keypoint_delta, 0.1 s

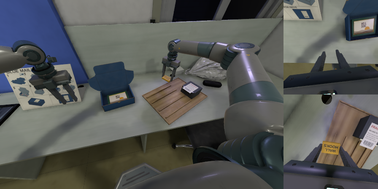R 221 486 671, 1 100 1, 72 0 -69, 74. L -398 398 340, 0 100 0, 93 0 36, 44. Base. Head -20 46. Camera 612, 0 72 69, 100 0 0

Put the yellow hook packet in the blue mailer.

R425502465510499503486499493 L500500500 B500500500
